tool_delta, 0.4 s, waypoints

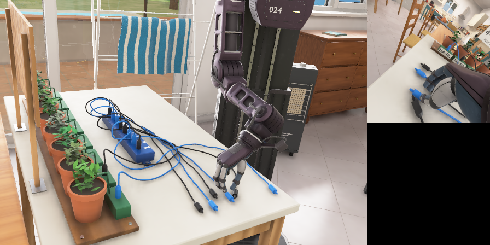R 162 503 763, -1 99 -14, -92 -6 -39, 13, tips 13 28 104, 19 54 105, 5 53 105, -8 34 55, -18 33 50. Base. Camera 536, 4 40 92, 100 -9 0

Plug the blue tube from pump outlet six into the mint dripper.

R503500522500501500504t500496501i501500501m500501501r500500501l500500501 B500500500
